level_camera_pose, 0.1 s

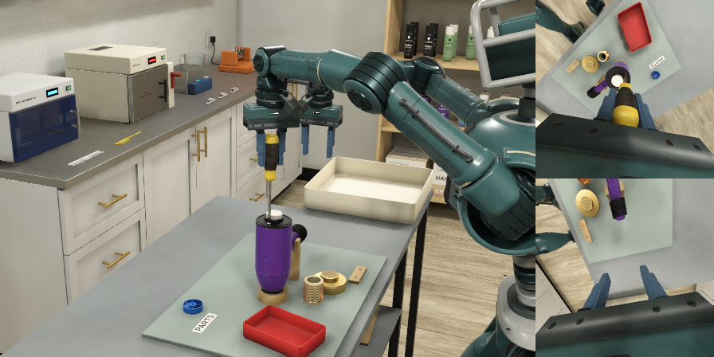R 136 508 1661, 0 100 1, -93 0 37, 52. L 14 444 1384, 0 100 0, -96 0 -29, 29. Base. Camera 1622, 1 33 94, 100 -2 0
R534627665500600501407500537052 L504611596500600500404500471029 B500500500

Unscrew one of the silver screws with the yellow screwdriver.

L503611596500600500404500474001
